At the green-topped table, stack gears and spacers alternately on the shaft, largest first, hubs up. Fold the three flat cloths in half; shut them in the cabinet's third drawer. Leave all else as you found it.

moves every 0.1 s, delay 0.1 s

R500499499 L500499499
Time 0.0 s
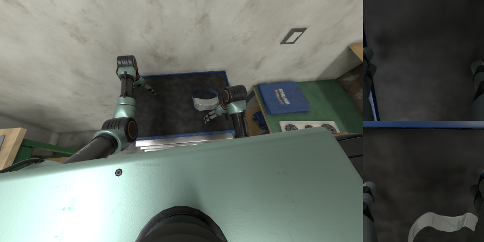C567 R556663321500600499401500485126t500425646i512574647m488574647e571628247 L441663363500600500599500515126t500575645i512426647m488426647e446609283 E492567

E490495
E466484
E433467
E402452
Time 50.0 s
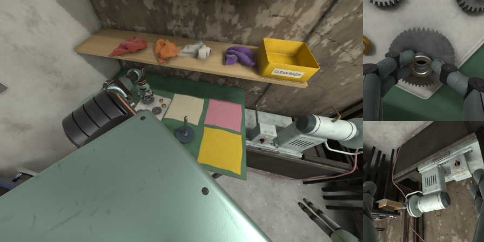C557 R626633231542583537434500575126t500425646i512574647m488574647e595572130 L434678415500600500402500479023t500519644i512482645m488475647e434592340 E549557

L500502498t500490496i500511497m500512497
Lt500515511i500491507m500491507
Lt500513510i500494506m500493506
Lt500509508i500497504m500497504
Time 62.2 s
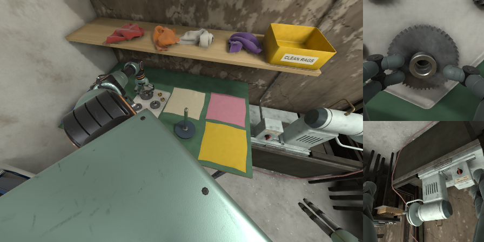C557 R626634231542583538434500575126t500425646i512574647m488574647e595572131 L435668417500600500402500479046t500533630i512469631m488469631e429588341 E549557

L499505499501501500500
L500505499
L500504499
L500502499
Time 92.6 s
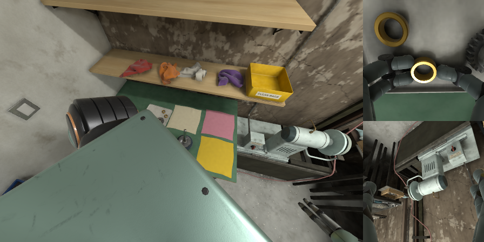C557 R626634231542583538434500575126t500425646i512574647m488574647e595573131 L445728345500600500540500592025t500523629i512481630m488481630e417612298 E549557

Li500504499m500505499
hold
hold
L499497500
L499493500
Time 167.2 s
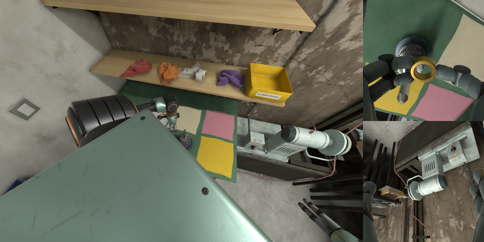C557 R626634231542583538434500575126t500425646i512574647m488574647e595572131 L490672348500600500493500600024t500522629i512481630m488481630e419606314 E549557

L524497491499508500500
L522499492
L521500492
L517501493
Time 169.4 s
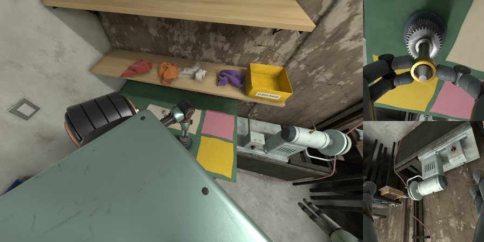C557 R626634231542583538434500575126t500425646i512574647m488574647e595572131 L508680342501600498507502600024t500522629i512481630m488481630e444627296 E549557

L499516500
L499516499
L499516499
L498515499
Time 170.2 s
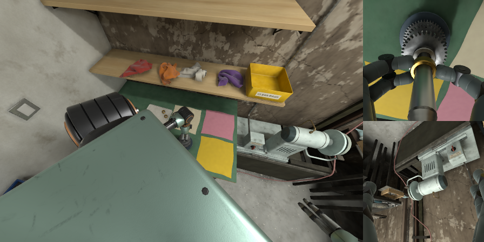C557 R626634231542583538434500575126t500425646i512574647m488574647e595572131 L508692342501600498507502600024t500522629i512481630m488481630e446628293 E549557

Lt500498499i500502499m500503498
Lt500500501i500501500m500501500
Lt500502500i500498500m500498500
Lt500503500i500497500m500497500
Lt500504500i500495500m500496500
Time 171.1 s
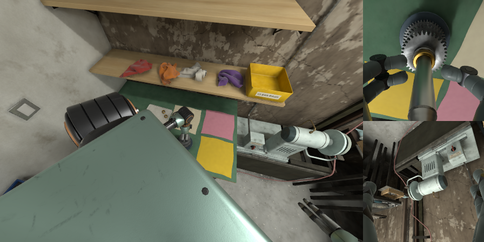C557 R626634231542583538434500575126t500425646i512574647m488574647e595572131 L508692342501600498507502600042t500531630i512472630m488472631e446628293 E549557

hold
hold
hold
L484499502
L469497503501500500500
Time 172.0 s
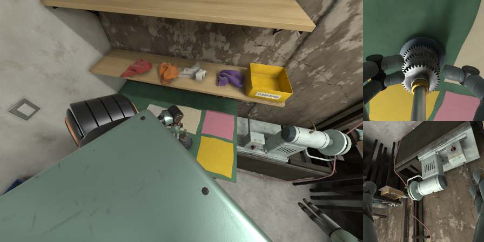C557 R626634231542582538434500575126t500425646i512574647m488574647e595572131 L492691345500600500506500600046t500532630i512469630m488469631e430621298 E549557

L465505522500490500500
L465505522500490500500
L465505521500491500500
L465505521500491500500
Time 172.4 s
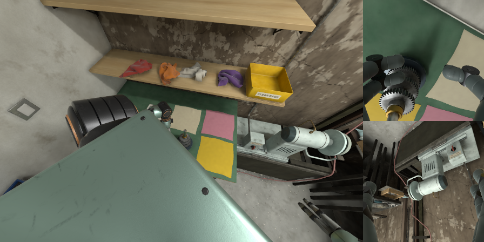C557 R626634231542583538434500575126t500425646i512574647m488574647e595572131 L476694354500600500492500600046t500532630i512469630m488469631e418609308 E549557

L464505521500491500500
L464505522500491500500
L465505521500491500500
L465505521501490500500
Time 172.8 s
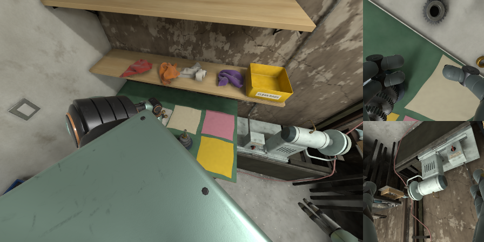C557 R626634231542582538434500575126t500425646i512574647m488574647e595572131 L461696364500600500478500598046t500532630i512469630m488469631e412599316 E549557

L465506521501490500500
L465505521500491500500
L465505521500491500500
L465505521500491500500
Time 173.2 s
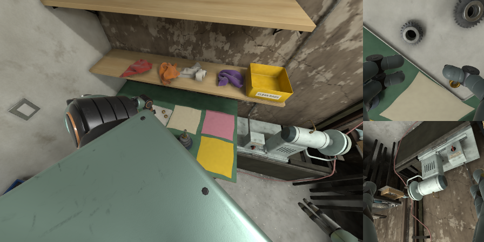C557 R626634231542583538434500575126t500425646i512574647m488574647e595572131 L446699374500600500464500593046t500532630i512469630m488469631e411593320 E549557

L465505521501491500500
L465505521501491501500
L465505522500491501500
L468505520500491500500
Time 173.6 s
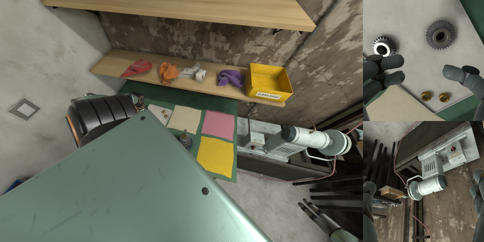C557 R626634231542583538434500575126t500425646i512574647m488574647e595572131 L430702384500600500451500587046t500532630i512469630m488469631e414594322 E549557

L481503511
hold
L499499499501500501500
hold
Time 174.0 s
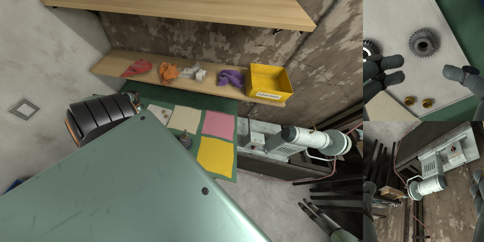C557 R626634231542583538434500575126t500425646i512574647m488574647e595572130 L423703388500600500446501584046t500532630i512469630m488469631e418597324 E549557

hold
hold
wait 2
L501499499
hold
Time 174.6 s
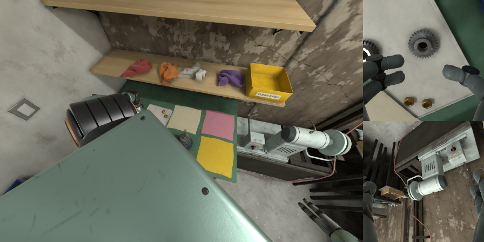C557 R626634231542583538434500575126t500425646i512574647m488574647e595572131 L423703388500600500446500584046t500532630i512469630m488469631e418597324 E549557

hold
hold
R499502499e500502500 L499501499
R500508499e500509500 L499507499e500508500
R500516499e498520500 L500515500e501517500
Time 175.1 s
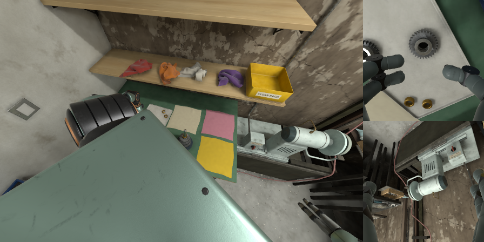C557 R626634231542583538434500575126t500425646i512574647m488574647e595572131 L423703388500600500446500584046t500532630i512469630m488469631e418597324 E549557

R500522499e494532499 L500522499e503523500
R500524499e489540499 L500524499e504525500
R499523499e491536500 L500523499e504524500
R499519499e499521500 L500519499e500520500
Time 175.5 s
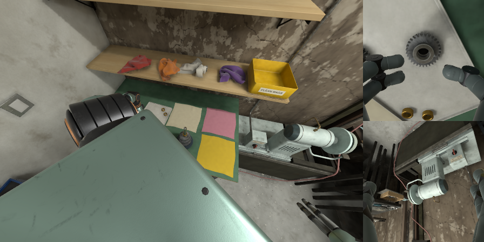C557 R626636231542583538434500575126t500425646i512574647m488574647e592576130 L423705388500600500446500584046t500532630i512469630m488469631e419597324 E549557

R499512499e514495501 L499512499e494513500
Re514488501 Le494505501
hold
R500499499
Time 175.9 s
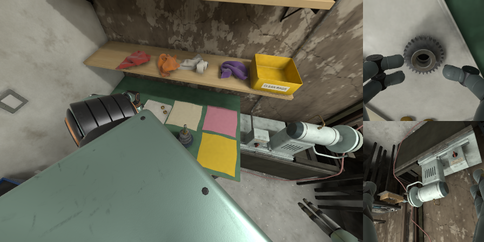C557 R626633231542583538434500575126t500425646i512574647m488574647e595572131 L423703388500600500446500584046t500532630i512469630m488469631e418597324 E549557

hold
hold
L500504500t500501501
L500508500t500499501i500502500m500502500
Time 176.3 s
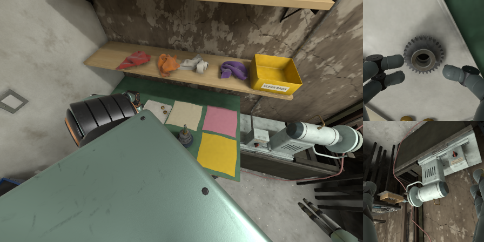C557 R626634231542582538434500575126t500425646i512574647m488574647e595572131 L423703388500600500446500584046t500532630i512469630m488469631e418597324 E549557

L499509499500499500500t500498500
L499509498t500499500i500501500
L500508499t500498498i500502499m500503499
L500507499t500498499i500501500m500501500
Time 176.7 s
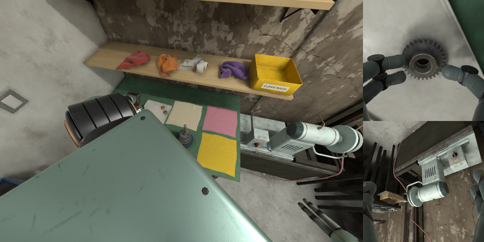C557 R626634231542583538434500575126t500425646i512574647m488574647e595573131 L423707388500600500445500583043t500531630i512471630m488471631e422601324 E549557

L499507499
L500507499
L500504499
hold
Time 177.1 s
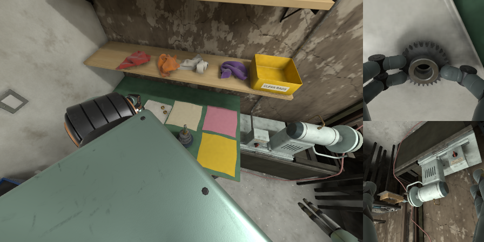C557 R626634231542583538434500575126t500425646i512574647m488574647e595573131 L423710388500600500445500583040t500529629i512472630m488472630e425604325 E549557

Lm500499501
Li500499501
Lt500496501i500503501m500503501
Lt500495501i500504501m500504501
hold
Lt500501500i500505500m500505500
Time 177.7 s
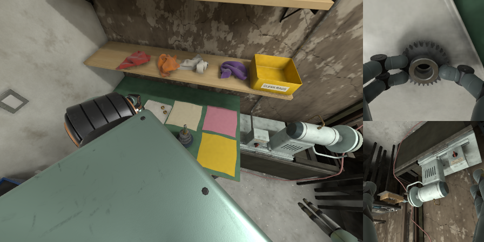C557 R626634231542583538434500575126t500425646i512574647m488574647e595573131 L423710388500600500445500583034t500526630i512474630m488475630e425604325 E549557

Li500505500m500505500
Li500505500m500505500
Lt500502500i500505500m500501500
L499501500t500498500i500500501
Lt500495498i500501499m500502499
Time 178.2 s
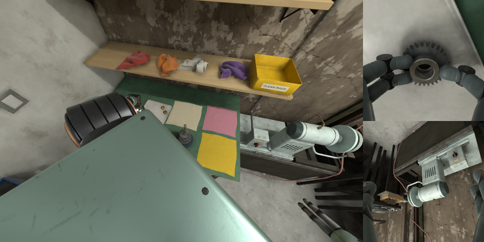C557 R626634231542583538434500575126t500425646i512574647m488574647e595573131 L423710388500600500445500583031t500528629i512480630m488479630e425604325 E549557

Lt500492497i500504498m500504498
L499501500500500499500t500492497i500505498m500506498
Lt500492498i500506499m500507499
hold
Li500507498m500507498
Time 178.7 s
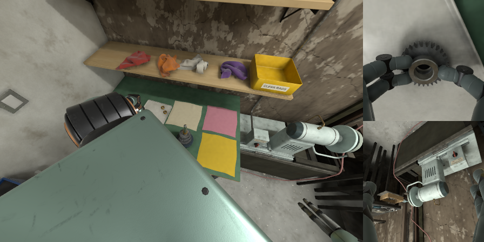C557 R626634231542583538434500575126t500425646i512574647m488574647e595573131 L423710388501600500445500583028t500525629i512479630m488479630e426604325 E549557

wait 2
L499499500
L499497500
L499495500
L500493499
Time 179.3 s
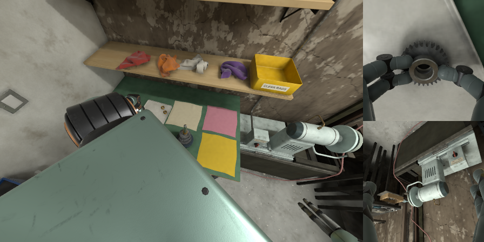C557 R626634231542583538434500575126t500425646i512574647m488574647e595573131 L423710388501600500445500583028t500525629i512480630m488479630e425603325 E549557

L500491499
L500490499
L499492499
hold
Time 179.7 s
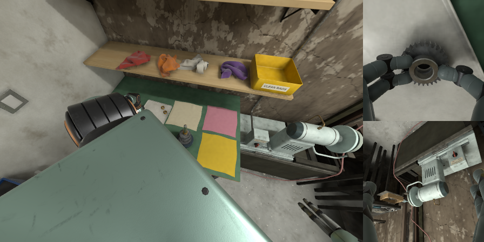C557 R626634231542583538434500575126t500425646i512574647m488574647e595573131 L424707388501600500445500583028t500525629i512480630m488479630e422601324 E549557

L500498499
hold
R500499498 L500497499
R500495498e501493500 L500493499e500495500
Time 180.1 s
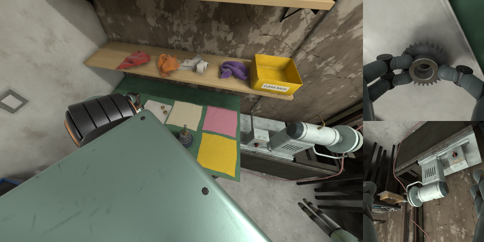C557 R626634231542583538434500575126t500425646i512574647m488574647e595573130 L423707388501600500445500583028t500525629i512480630m488479630e421601324 E549557

R500487499e499490500 L500485499e500487500
R500479498e504473501 L499478499e498480500
R499474498e510458503 L499474499e496475500
R499474498e511457504 L500473499e496475500
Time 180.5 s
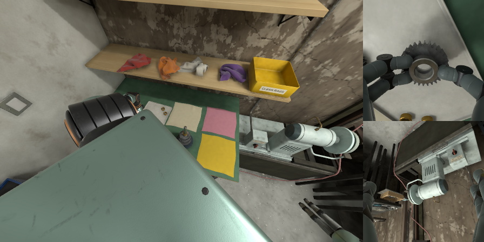C557 R626633231542582537434500575126t500425646i512574647m488574647e596571131 L423706388501600500445500583028t500525629i512480630m488479631e421601324 E549557

R500478498e503473501 L500475499e499477500
R500484498e486505496 L500482499e505483500
R500492498e487514496 L500491498
hold
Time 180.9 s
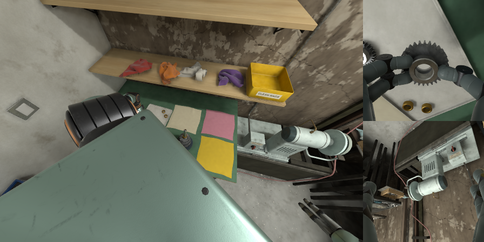C557 R626634231542583538434500575126t500425646i512574647m488574647e596571131 L424707388501600500445500583028t500525629i512480630m488479630e421601324 E549557

hold
hold
hold
L501498498
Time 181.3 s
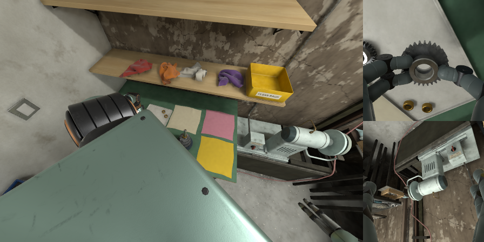C557 R626634231542583537434500575126t500425646i512574647m488574647e595572130 L424707388501600500445500583028t500525629i512480630m488479630e421601324 E549557

L503497497500501500500
L505497496
L507497495500502500500
L510496494500502500500
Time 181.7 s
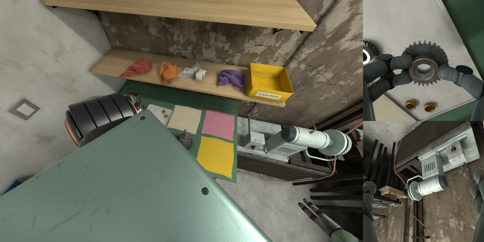C557 R626634231542583538434500575126t500425646i512574647m488574647e595572131 L425707387501600500446500584028t500525629i512480630m488479630e421600324 E549557

L511495493500503500500
L513495492500503500500
L515495491500503500500
L517494490500504500500
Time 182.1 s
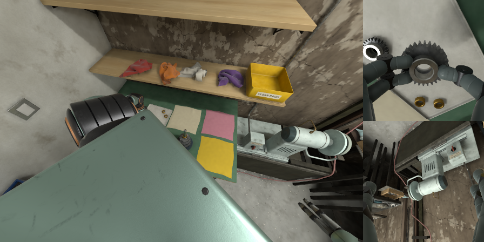C557 R626634231542583538434500575126t500425646i512574647m488574647e595572131 L431705384500600500450500586028t500525629i512480630m488480630e418599322 E549557

L517493489500504500500
L519492488500504500500
L520492488500505500500
L521492487500505500500
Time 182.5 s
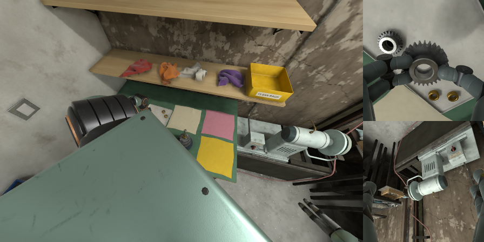C557 R626634231542583538434500575126t500425646i512574647m488574647e595572131 L439703380500600500455500589028t500525629i512480630m488480630e415597320 E549557

L521491487500505500500
L521490487500505500500
L520490488500505500500
L519490488500505499500
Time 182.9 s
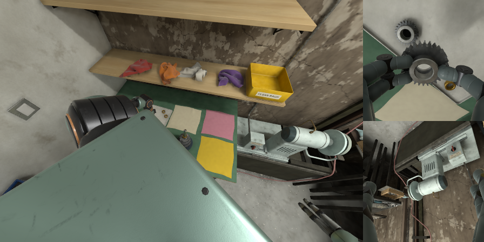C557 R626634231542583538434500575126t500425646i512574647m488574647e595572131 L448700374499600500462500593028t500525629i512480630m488480630e413596319 E549557

L519490488500505499500
L518490488500505500500
L519489488500505500500
L518487488500505500500
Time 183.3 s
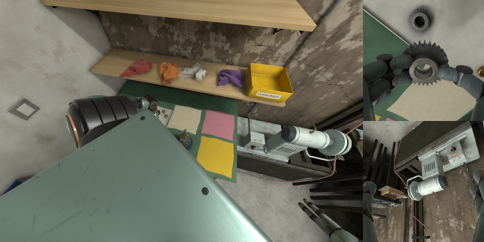C557 R626634231542583538434500575126t500425646i512574647m488574647e595572131 L457696369500600500470500595028t500525629i512480630m488480631e412595319 E549557

L518486488500506500500
L518485487500506500500
L517485487500506500500
L517484488499506500500
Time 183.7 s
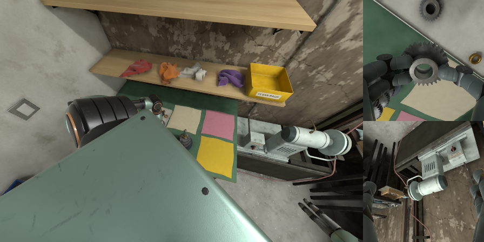C557 R626634231542583538434500575126t500425646i512574647m488574647e595572131 L465691364499600501478499598028t500525629i512480630m488480631e411595319 E549557

L516484488499505500500
L517483488500505499500
L517484488500505499500
L517484488500505500500
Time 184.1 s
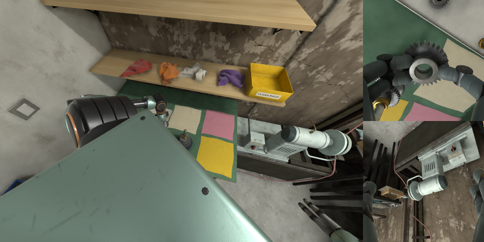C557 R626634231542583538434500575126t500425646i512574647m488574647e595572131 L472684359500600500486500599028t500525629i512480630m488480630e411594320 E549557

L517483488500506500500
L517484489500506500500
L517485489500505500500
L518484489500505500500
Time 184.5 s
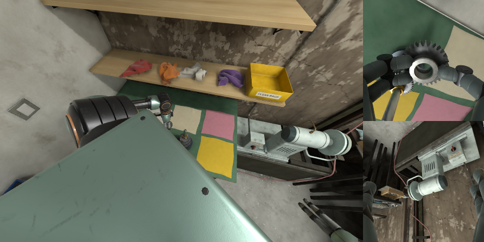C557 R626634231542583538434500575126t500425646i512574647m488574647e595572131 L480678355500600500495500600028t500525629i512480630m488480630e413596319 E549557

L518483488500505500500
L518483489500505500500
L518484489500504500500
L519487489500504499500
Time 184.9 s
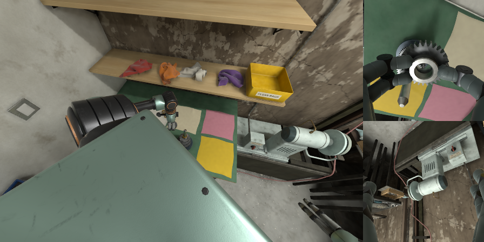C557 R626634231542583538434500575126t500425646i512574647m488574647e595572131 L488671350500600500502500600028t500525629i512480630m488480631e416602317 E549557

L519490489500504499500
L519493490500503500500
L518496491
L517497492
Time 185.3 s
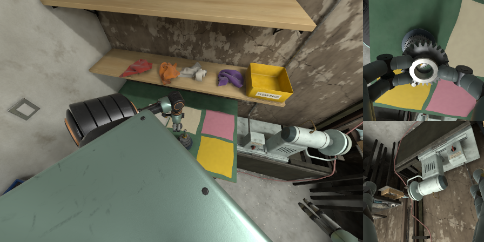C557 R626634231542583538434500575126t500425646i512574647m488574647e595572131 L497668346500600500507500600028t500525629i512480630m488480631e424612312 E549557

L515498492
L513498493
L512498495
L510498496499500500500
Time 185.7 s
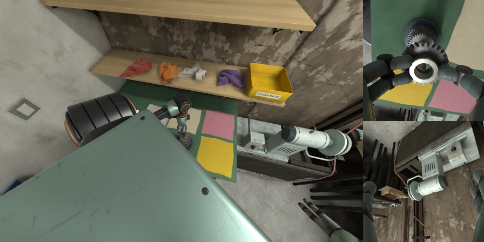C557 R626634231542583538434500575126t500425646i512574647m488574647e595572131 L504667343500600500507500600028t500525629i512480630m488480631e434621305 E549557

L508498496
L506498497
L504499498
hold
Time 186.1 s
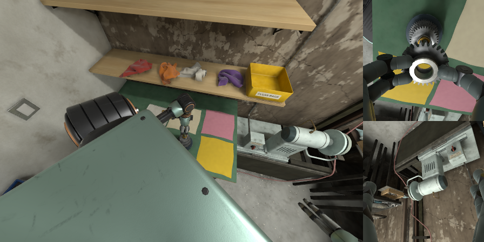C557 R626634231542583538434500575126t500425646i512574647m488574647e595572131 L507667342500600499507501600028t500525629i512480630m488480631e441624302 E549557

hold
L499498499
hold
L499499499
L499502500
L499506500
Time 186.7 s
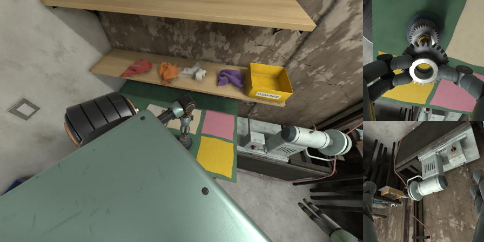C557 R626634231542583538434500575126t500425646i512574647m488574647e595571131 L508667342500600499507501600028t500525629i512480630m488480631e442625301 E549557

L499507499499499501500
L499507499
L500507500499500500500
L499508500
